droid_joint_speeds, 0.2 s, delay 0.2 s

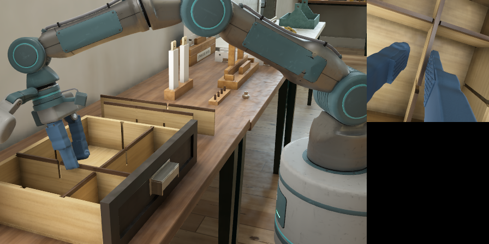R joints -17 54 55 10 87 28, 645 227 908, -32 8 -94, 23 97 1, 26. Torso joints 103. Base. Camera 279 1040 1328, 14 -93 -35, -99 -15 0

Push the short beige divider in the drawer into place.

[0.22, -0.50, 0.66, -0.17, -0.35, -0.23, 0.71, 0.000, -0.001, -0.001, 0.00]
